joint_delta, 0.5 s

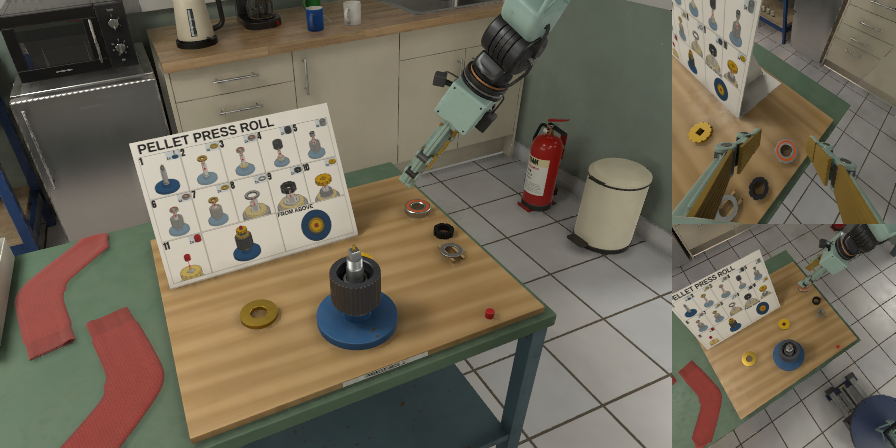R joints 2 53 97 75 19 74, 984 77 142, 40 30 -87, 57 -82 -2, 88. Torso joints 262. Camera 84 617 719, 77 -28 -57, -38 -92 -5

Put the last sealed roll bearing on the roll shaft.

R504538487601491395500
